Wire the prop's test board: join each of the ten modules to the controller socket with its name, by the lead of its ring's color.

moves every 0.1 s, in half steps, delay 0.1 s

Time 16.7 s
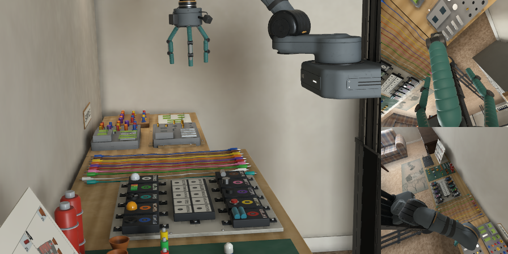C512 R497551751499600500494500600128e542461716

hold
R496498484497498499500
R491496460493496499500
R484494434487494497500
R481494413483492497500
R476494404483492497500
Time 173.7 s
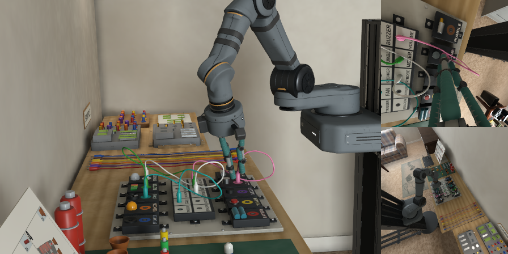C512 R525608615518595526544468584023e543496626

R462422495479514486500
R450438512475518486500
R444460531470518489500
R443480542467518492500
R442494550468520494500
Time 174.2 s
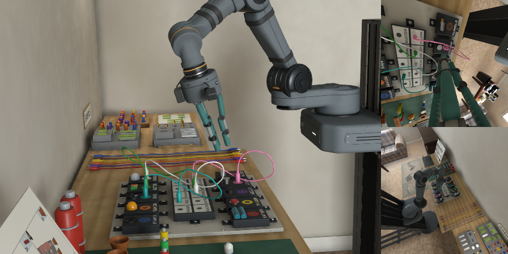C512 R513591618530595501553483583023e537494644

R442498550468520498500
R442500550469520505500
R445498550469520509500
R445498550470520511500
R443500551472520512500
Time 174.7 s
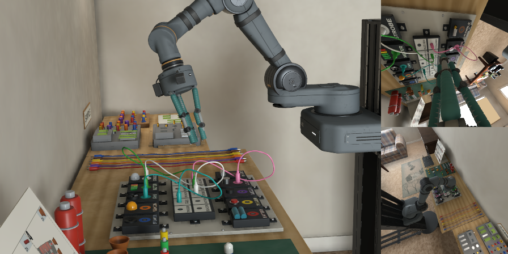C512 R497590632525591467568508573023e530496665

R445502550474520515500
R445502550476522519500
R447502550477522521500
R446504548478522523500
R444508549483524524500
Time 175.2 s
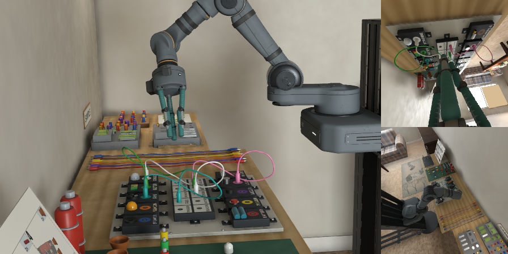C512 R481590646501582443577536553023e529498683

R444508549486524525500
R444508549489524526500
R443510551491526527500
R444512549494526528500
R444514549496526527500
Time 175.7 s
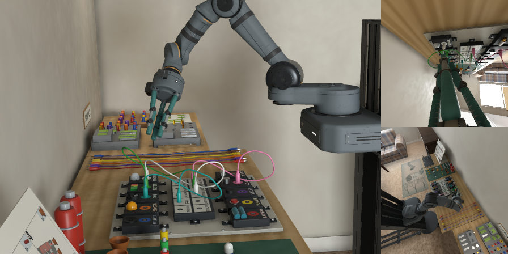C512 R466593660468571437575559530023e529500693

R444516549497528526500
R443516547500528527500
R444516544502528526500
R442516545504528525500
R440516546507530523500
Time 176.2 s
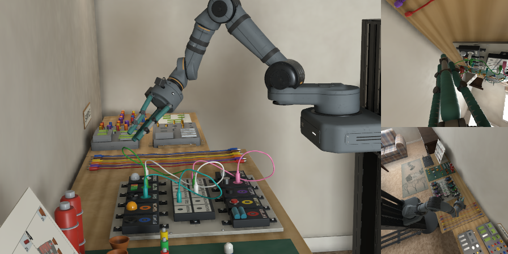C512 R450597674437559449563577511023e525505698

R442518545509530522500
R444522540511530521500
R445528537512532519500
R449540528512532519500
R456552515513530516500
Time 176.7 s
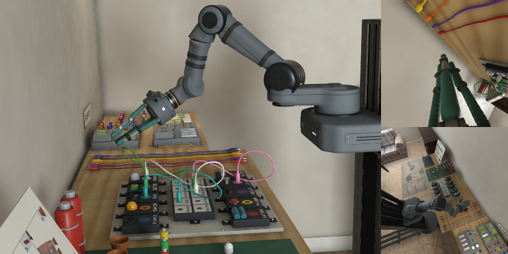C512 R435604687416548475549587502023e516516695

R467558506513526512500
R477554498509522509500
R485540497508516507500
R490528494505510504500
R495514494501506502500
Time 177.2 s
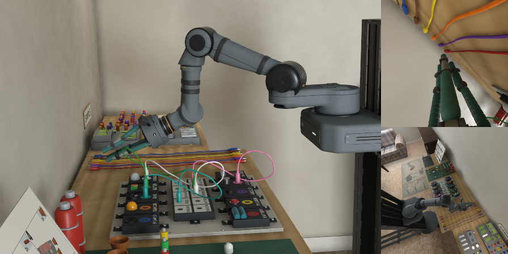C512 R428618689409541496541591502023e507531687

hold
hold
hold
hold
hold
hold
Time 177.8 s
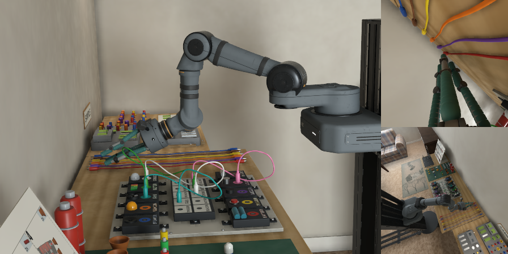C512 R428619688409541498541591501023e506531686

R501500497
hold
hold
hold
R484502499500498500500
R468506498503496501500
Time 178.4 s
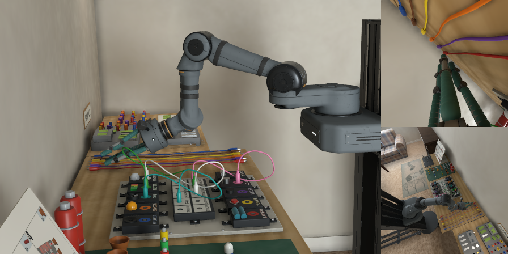C512 R427619688409541497541591501023e506532686

R462510499500496500500
R466512499500496500500
R479514497
R490516498
R497514499
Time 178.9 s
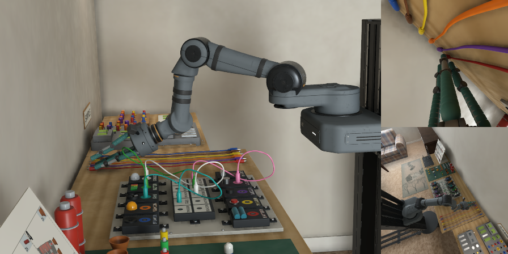C512 R419623687409541495540591503023e504537685

R500512500500500500477
hold
R500508500
hold
R501508502
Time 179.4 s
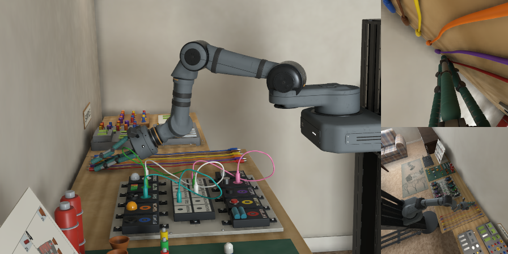C512 R419624687409540494540592503015e503538686

hold
hold
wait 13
R502476499500500496500
R504444495500500491500
R507414487501498488500
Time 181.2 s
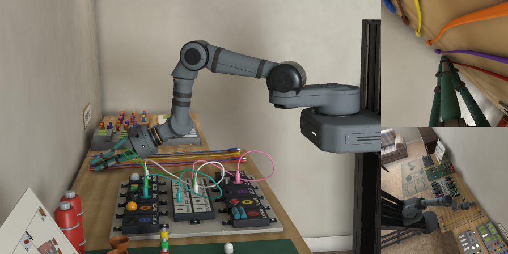C512 R419621687409542495542591503015e505532684

R512404480501494484500
R519406470503488479500
R526418462503480476500
R532440457503474476500
R537462454504470478500
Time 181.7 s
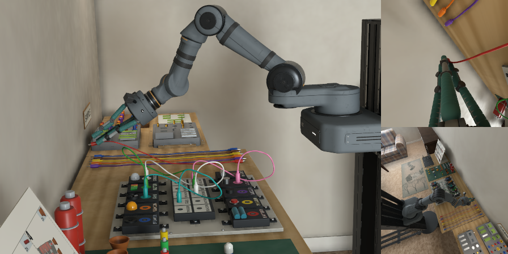C512 R424597679419558486557582510015e519506680

R536478452505468479500
R536486452505468479500
R537490454507468478500
R537490454508470480500
R536490452509470482500
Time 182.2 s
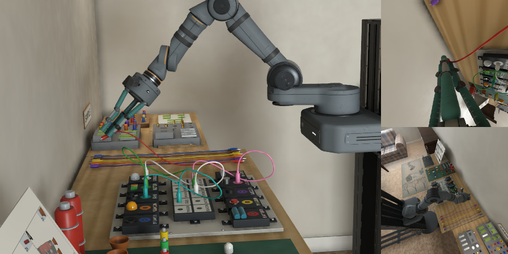C512 R434591666438573470565568533015e526500681

R538490451511468481500
R540490451512468480500
R540490451513470482500
R540490451516470483500
R540490451516468483500
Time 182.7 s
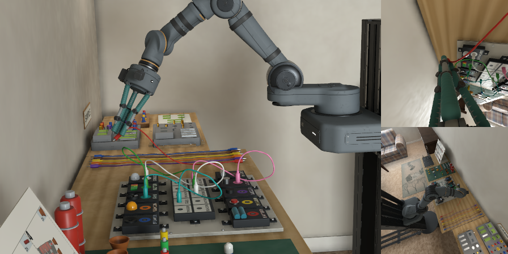C512 R445588652461585465562553558015e526499674

R539492449516468483500
R539494449517468485500
R539496449518468486500
R539496449517470489500
R539498449518470491500
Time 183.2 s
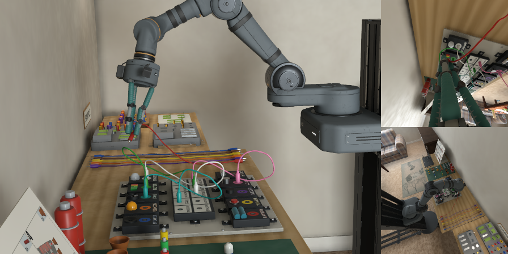C512 R455586638483594471546534582015e525500664

R541500448520468490500
R541502448520468490500
R539502449521470492500
R539504449521470494500
R541506448521468496500
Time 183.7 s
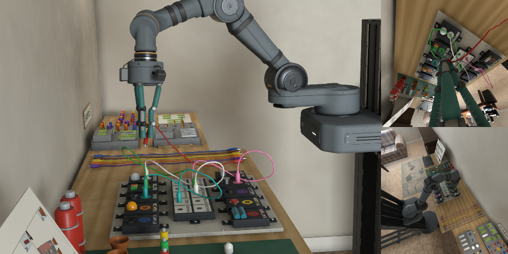C512 R466586624497599487522514597015e524502649

R541506448521468498500
R540506451521470498500
R542508450522470500500
R542508450521470501500
R541508448521470503500
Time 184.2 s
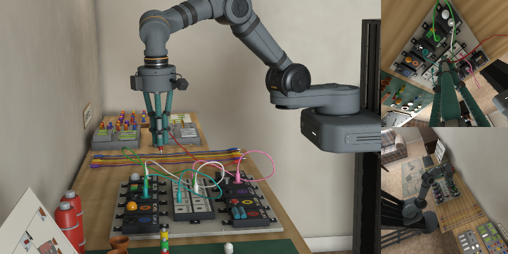C512 R478588610499600507492493599015e529503633

R540508451521468503500
R542508450521468505500
R543508451519470506500
R541510452520470508500
R543514451520470508500
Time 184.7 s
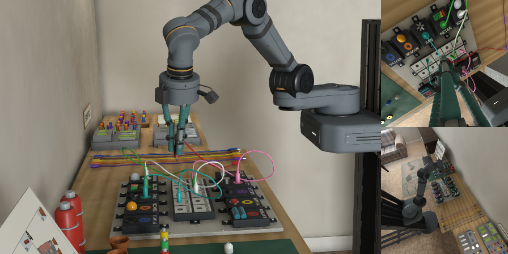C512 R490590596490596525464473590015e538503617

R540534451517474507500
R537558454513478507500
R529568465507486505500
R518562478
R510546488
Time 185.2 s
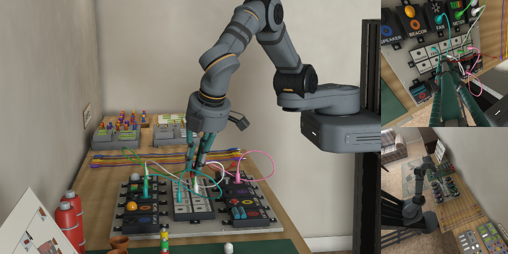C512 R499603584478591534450459577015e544509603

R506532495
R503516496
hold
hold
hold
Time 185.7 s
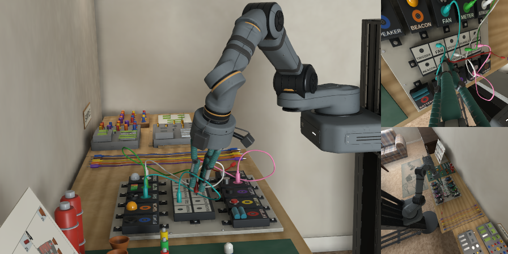C512 R500609583478592533450460577015e543511602

hold
R503510496505500502500
R505518493508500503500
R504516494
R501510497501498502500
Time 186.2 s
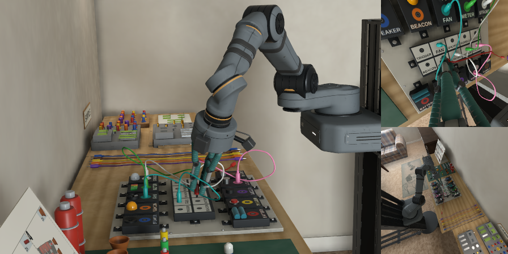C512 R501612582477590536451457576015e544514598

R501508502
R501510502
R500510500
R500508500
R500508500
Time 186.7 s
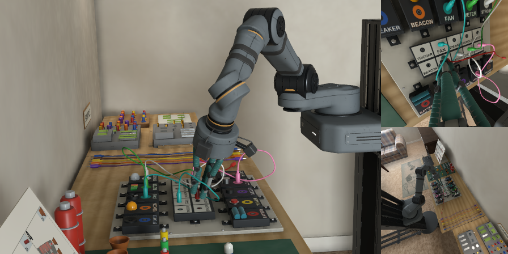C512 R501614582476590536450457575015e544515598

hold
hold
R498510501
R501514502
R501518502
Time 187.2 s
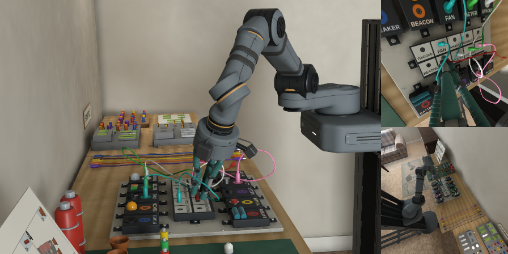C512 R501615582476590536450456575015e544515597

R498520501
hold
hold
hold
R500506500
R500500500
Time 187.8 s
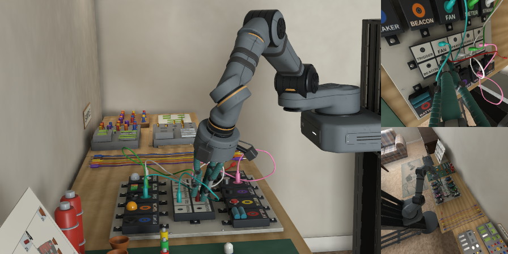C512 R501615582476590537451456575015e543516597

R500498500
hold
hold
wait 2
R501496502
hold
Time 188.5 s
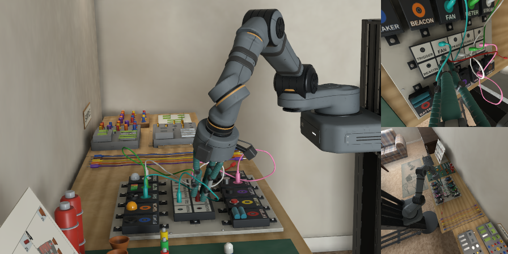C512 R501615582476590536450457575015e543515598

hold
R501496502503502501510
R501496502503502501508
R502498499500500500500
hold
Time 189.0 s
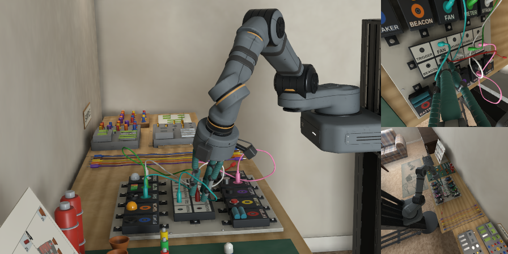C512 R501615583477590536451457576023e543515598

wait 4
R500502500
hold
hold
hold
R505476493502496499500
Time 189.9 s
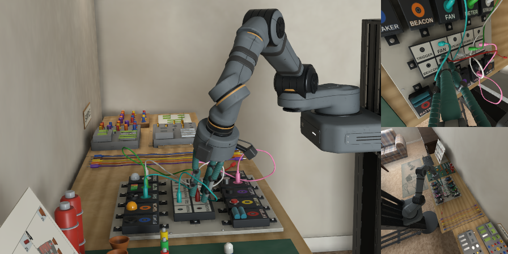C512 R501615583477590536451457576023e543515598

R513450482504494495500
R521428476507490492500
R526416476511484490500
R526418489513480486500
R526432507515476481500
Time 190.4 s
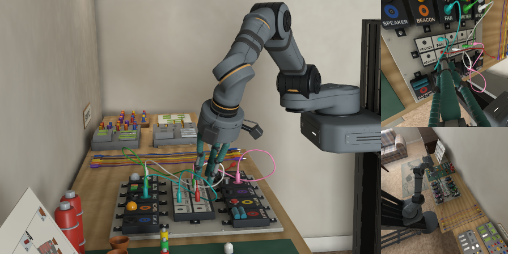C512 R506598578478590539440456567023e549510597

R521452528517474480500
R516470541519474479500
R516482548518474478500
R512486550515474477500
R513486552515474477500
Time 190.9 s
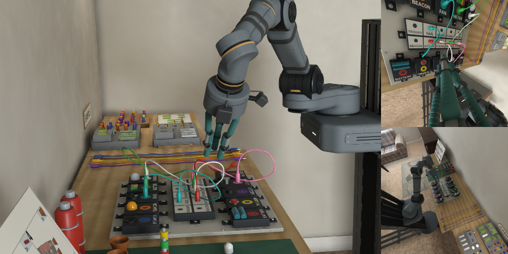C512 R511588587485587547418462543023e551505601

R515486551515476477500
R515486551512476476500
R513486552512476476500
R513488552512476476500
R514490549511476474500
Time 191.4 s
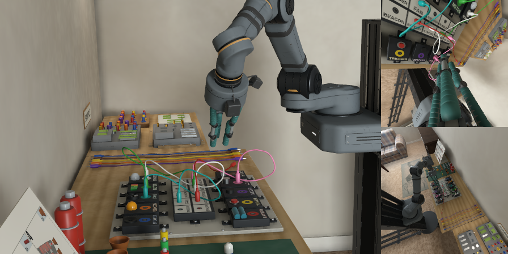C512 R515584601491583554404479517023e551500608

R514492549511476474500
R512496550511478472500
R512500550511478472500
R513502552509478473500
R513506552508478471500
